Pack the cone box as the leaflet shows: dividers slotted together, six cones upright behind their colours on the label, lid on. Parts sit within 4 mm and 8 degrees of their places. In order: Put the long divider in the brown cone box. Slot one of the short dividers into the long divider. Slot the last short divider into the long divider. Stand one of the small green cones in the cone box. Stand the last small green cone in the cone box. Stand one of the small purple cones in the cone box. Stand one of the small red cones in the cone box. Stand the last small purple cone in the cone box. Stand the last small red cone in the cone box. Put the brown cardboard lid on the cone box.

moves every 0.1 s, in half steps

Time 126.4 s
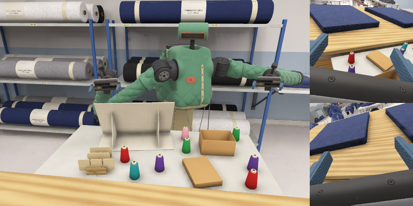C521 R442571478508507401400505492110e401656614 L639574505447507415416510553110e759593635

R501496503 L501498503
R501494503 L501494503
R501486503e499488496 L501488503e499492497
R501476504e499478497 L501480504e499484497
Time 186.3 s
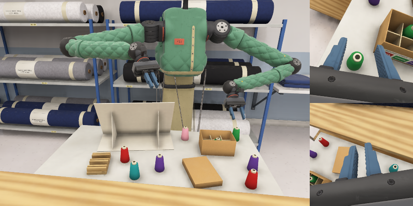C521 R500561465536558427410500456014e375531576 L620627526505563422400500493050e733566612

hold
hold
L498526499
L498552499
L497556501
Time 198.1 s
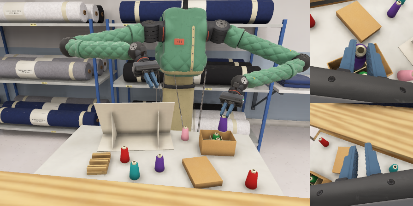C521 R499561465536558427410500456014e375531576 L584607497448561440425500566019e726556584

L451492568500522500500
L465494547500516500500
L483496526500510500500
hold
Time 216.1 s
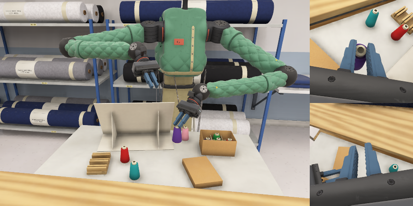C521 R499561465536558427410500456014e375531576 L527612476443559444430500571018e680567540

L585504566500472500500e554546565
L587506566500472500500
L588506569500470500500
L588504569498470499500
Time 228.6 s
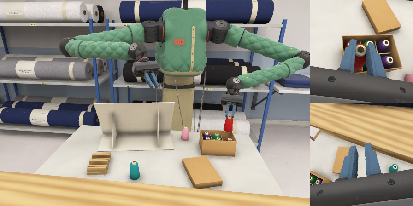C521 R499561465536558427410500456014e375531576 L598614506471559425407500536019e730551588

hold
L499498504
hold
hold
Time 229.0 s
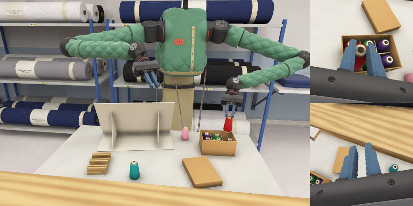C521 R499561465536558427410500456014e375531576 L598614506471559425407500536019e730552588

hold
L497512501
L497528501
L499538502
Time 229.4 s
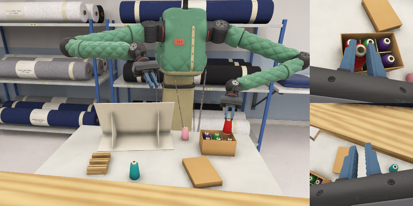C521 R499561465536558427410500456014e375531576 L597618506471559425407500536019e729553588

L501540503
L501542503
L501544503
L499550504
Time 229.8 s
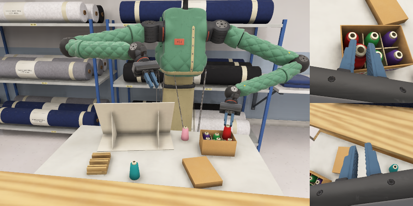C521 R499561465536558427410500456014e375531576 L597628506471559425407500536019e727558588

L499556502
L501546503
L502534501
L501522503
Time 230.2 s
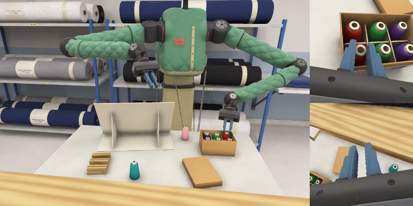C521 R499561465536558427410500456014e375531576 L597638506471559425407500536019e725563589

L501514503500498500514
L499506502500498500506
hold
hold
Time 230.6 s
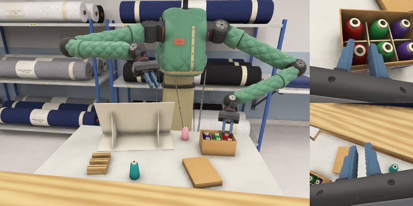C521 R499561465536558427410500456014e375531576 L597640506471559424406500535025e724565589

hold
hold
L501498503
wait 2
L502498501
hold
L501498503
hold
R503502503500498500540 L501492503
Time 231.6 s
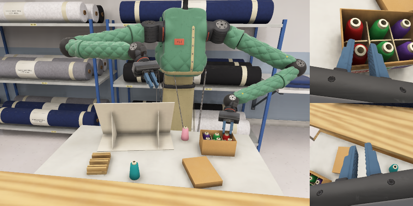C521 R499561465536558427410500456014e375531576 L598640506471559424406500535025e725565589

R511522498503490503540 L499462502
R523548493507480505540 L497434497500504500500
R531564490509472505540 L487432476500514500500
R534574488510468508540e524504462 L477448456500526500540
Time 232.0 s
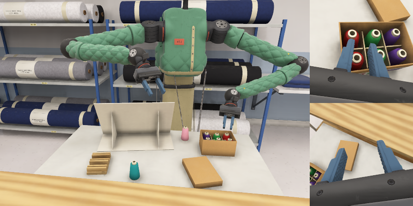C521 R504570463544562435417500444062e377533573 L596629504468559426408500539025e726559587

R534578487510466508534 L469470443498534499540
R536576489510466508500 L466488439500536500540
R535578491509464510500 L464498439499538502540
R533574490509466511500 L464496439499538502528
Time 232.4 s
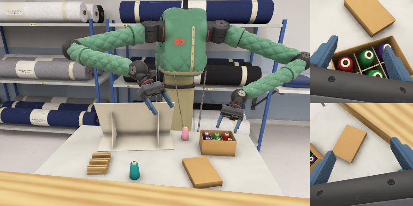C521 R511588460554569452434500425096e383535565 L589626491450558436421500562090e724551577

R532576492509466511500 L465496441500538500500
R532572492507466511500e549518445 L465494441500536500500
R529568491507468511500 L468498445500534500500
R527564490505470510500 L471498450499534502500
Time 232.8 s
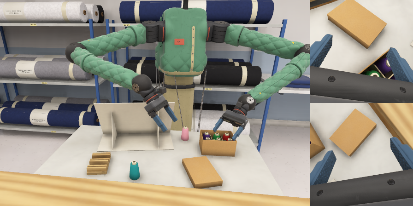C521 R518604457558576470454500411096e391538555 L582626478434558452440500580097e716537560

R526568492505470510500 L471502450500534500500
R528572493504468512500 L470508445500534500500
R530576492504466514500 L468518440498536499500
R530576487502466513500 L470534441501538498500
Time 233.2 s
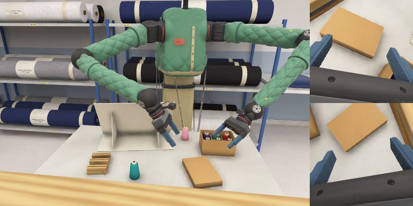C521 R524620455556581487477501403096e402545546 L575629465423557469463500593097e698517539

R530574487502468513500 L473552450501532498500
R529576489501468515500e582534448 L478572465500524500500e408546443
R529572491499468515500e583532450 L489576483500514500500e445580470
R529566489497468514500e583534455 L496558492500508500500e465574486
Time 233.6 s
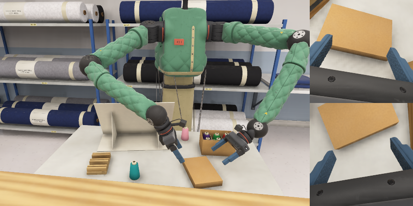C521 R530637451550587501501500400096e416551537 L571643456419557485481500598097e681520527

R524556491498474512500e576534463 L499534497500504500500e475554491
R515540493499482508500e563526471
R507524498498488506500
R502508501
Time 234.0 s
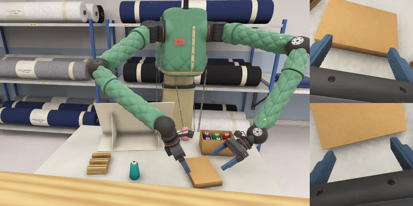C521 R534647449543590507516500401096e426555532 L570647456419557487483499599097e679526527

L499498502
hold
hold
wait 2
R497498501
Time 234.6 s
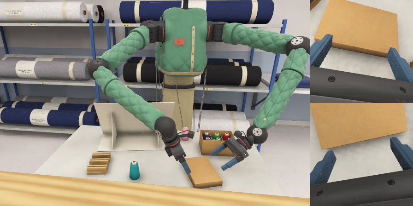C521 R534647449543590507517500401096e426555532 L570648456419557486483499599097e679526527

hold
R497496501
hold
hold
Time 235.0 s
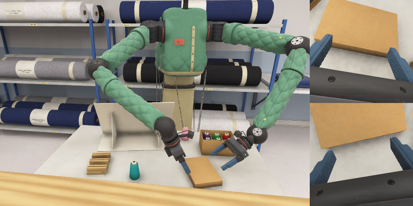C521 R533647449543590507517500401096e426555532 L570648456419557486483499599097e679526527

R502516501 L501516503
R503532499 L501532503
R502538501 L499538502
R502528501500500500500 L498528499
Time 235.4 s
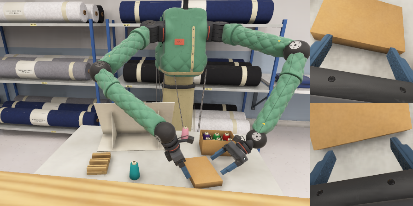C521 R534654449543590507517500401096e428558532 L570654455419557487483499599097e678531527

R501526503 L497526501
R503522503 L496524505
R507514505 L493514502
R509506505 L490504499
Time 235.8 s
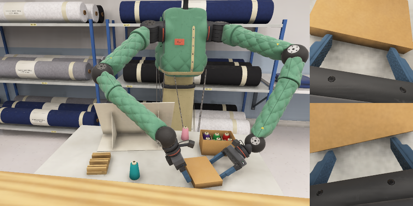C521 R535659449543590508517500401096e430561532 L569658455419557486483499599097e677536527

R509500503 L487500500
R509498503 L489500502
R511496504
hold
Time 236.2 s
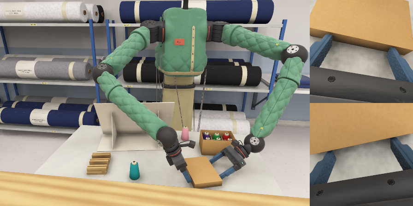C521 R535659449542590507517500401096e431561532 L569659455419557486483499599097e676536527

hold
R511470504 L489474502e477486486
R511444506 L489446502
R509424505 L489424500
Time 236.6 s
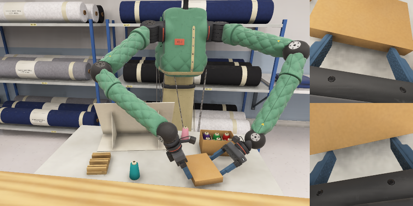C521 R535652449542591507517500401096e429558532 L569652455419557486483500599097e677531526

R511420506 L490422505
R511414504 L490416503
R513418506501498496500 L492418504500498500500e498448495
R521428512501488496500 L497430520500488500500e516460508
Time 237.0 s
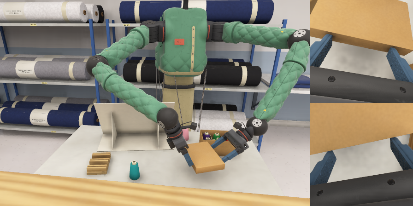C521 R535636449542590508518500402096e425551531 L569636456420558485481500598097e681518527

R531440521501478496500 L503442539499480502500e542482525
R541460527501472498500 L511462555499472502500
R548484533501468498500 L514484562499468502500
R551492535501464496500 L514494564499464502500
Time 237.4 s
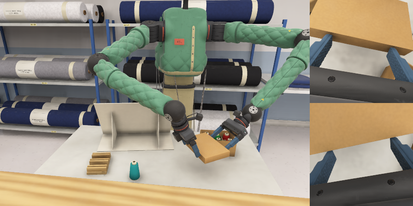C521 R541629454539591516539500408096e428547529 L573630467425558468461500592097e697518538

R551498535503464497500 L511498565499464502500
R553498537503464497500 L511500565499464502500
R552498539501464496500 L510498563499464502500
R550498539501464498500e557508477 L508498558499466502500
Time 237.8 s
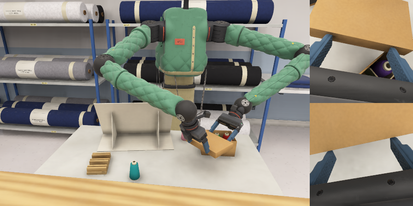C521 R550630460534590526562500421096e435549525 L577630481436558450438500579097e713539557

R551500541501464498500e562508475 L507498560499464502500e523590563
R551498541503464497500 L506498555497464501500
R551500541503464497500 L506498555497464501500
R553500544503464499500 L505498553497466501500
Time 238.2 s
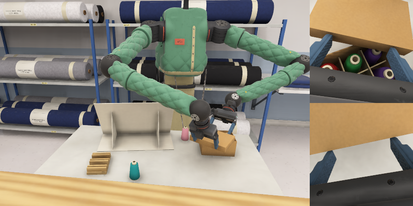C521 R560630467526590534580500440096e445549521 L581630494451558435420500560097e718555571

R554500546503464499500 L506498551497466501500
R553500548503464499500 L506498551497464501500
R553500548503464497500 L504498548497464501500
R553498550503464497500 L504500548497464501500
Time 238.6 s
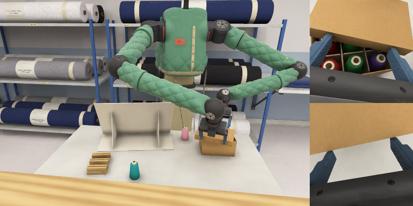C521 R570630474516590540593500462096e455549518 L583630506469558424407500537097e718566578

R551500549503466499500 L504500544497466501500
R541500542503474499500 L501498532498474499500
R531500534503480499500 L502498520498480499500
R517500525503488499500 L497498508
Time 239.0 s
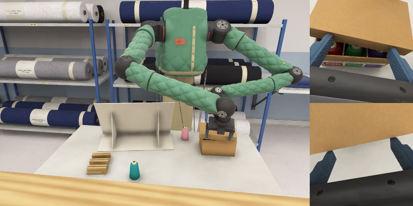C521 R578630480508591542598500479096e463549516 L585631514483558420402500521097e715574580

R507498517 L496498499
R502498513
hold
R504500514503498499500 L498498493500498500500
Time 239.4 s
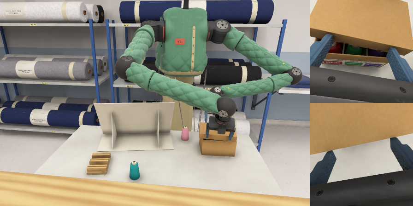C521 R578630480508591542598500480096e464549515 L584631514483558420402500520097e714575581

R514500522503492499500 L501500503499490502500
R526502530504484499500 L504504512497484501500
R527508531504484499500 L504510512498484499500
R521512526503488499500 L504512508498488499500
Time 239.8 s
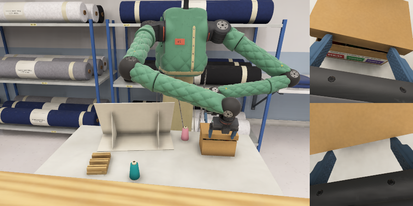C521 R582632483505590543599500489096e468550515 L586632517491558419401499511097e713579582

R510514520 L500514500
R503514516 L498514495
R500514513 L496512492
R500514513 L497512490498498499500
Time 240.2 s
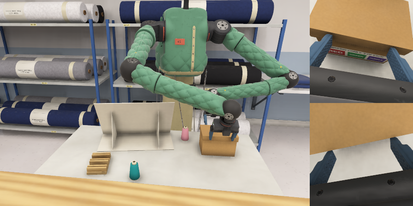C521 R583635484504590543600500491096e470552515 L586636518492558419400500509097e712581582

hold
L499500491
hold
hold
R500506513 L499504491
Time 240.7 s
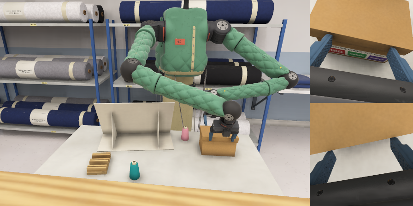C521 R583636484504590542600500491096e470552515 L586637518492558419400500509097e711581583

R500514511 L499512491
R500518513 L499516491
R500516513 L499514491
R500514513 L499512491
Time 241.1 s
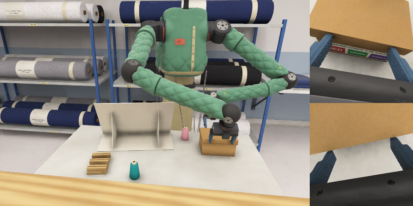C521 R583639484504590543600500491096e471554516 L586640518492558419400500509097e711583583

R502514513 L499512491e495500490
hold
hold
hold
R499498502 L499498502
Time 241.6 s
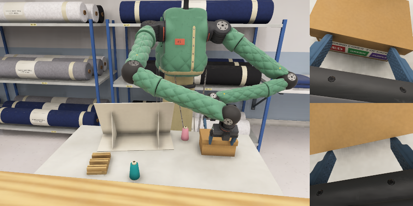C521 R583641484504590542600500491096e472555516 L586642518492558419400500509097e710583583

R499494491 L499492508
R496472475502500501500e524486491 L500472513
R495448465 L500446513
R495432460 L499428508
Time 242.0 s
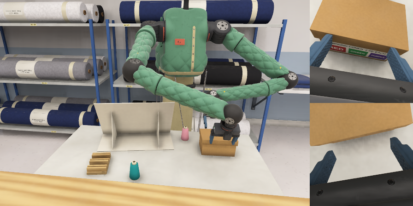C521 R583636479504590544600500491096e473551514 L586636520493557418400500509097e712581583

R495428460 L496420505
R495426460 L497418503
R493432464 L497426501
R493442470 L498438499e507470481
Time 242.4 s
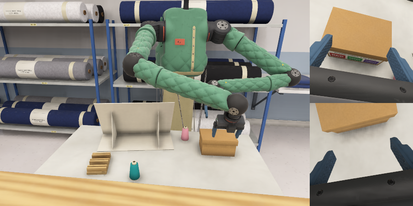C521 R582622470504590544600500491096e474544512 L586620520493557418400500509097e713577580

R497456478 L497454501
R497476490 L497474503
L499492504
hold
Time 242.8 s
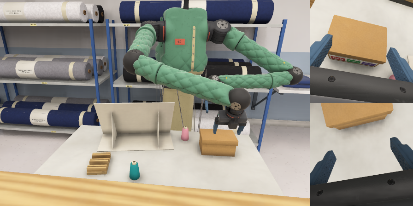C521 R581616467504590544600500491096e475541512 L586614520493557418400500509097e714574579

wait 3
L496498501
R495496502
L495496502
hold
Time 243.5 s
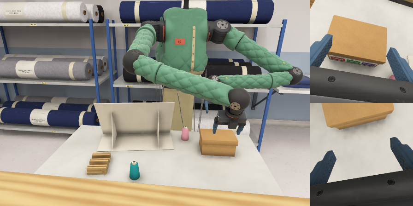C521 R581616467504590544600500491096e474541512 L586614520493557418400500509097e713574578

R499498504
hold
hold
hold
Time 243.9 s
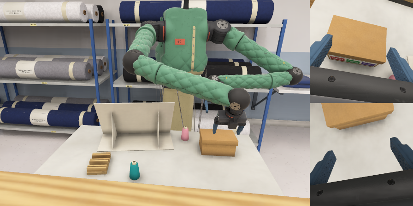C521 R581616467504590544600500491096e474541512 L586614520493557418400500509097e713574578

hold
hold
hold
hold
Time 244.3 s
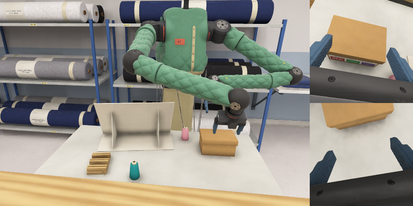C521 R581616467504590544600500491096e474541512 L586614520493557418400500509097e713574578

done
